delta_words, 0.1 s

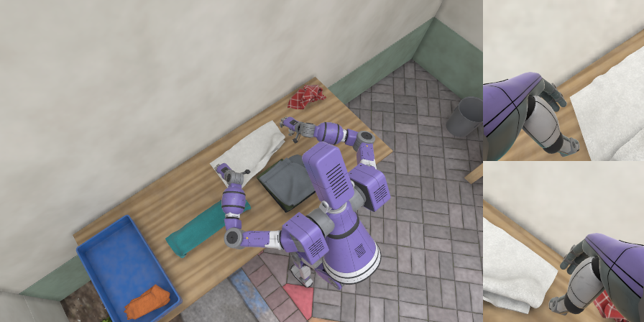R 172 1845 1069, -12 98 17, -62 -21 76, 51, tips 14 14 124, 21 80 125, 4 80 126, -13 80 122. L -170 1848 799, -5 100 7, 61 9 -79, 58, tips 15 -11 125, 21 -83 125, 4 -84 125, -13 -84 122. Base. Camera 1983, -4 90 43, 100 5 0

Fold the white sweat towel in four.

R left 6 down 20 away 9 tipaway 2 ccw 1 tipleft 2 open 1t500500500i500500500r500500500 L left 5 down 24 away 9 tipnear 2 tipright 1 close 7t500497500i500502500m500502500r500502500 B500500500
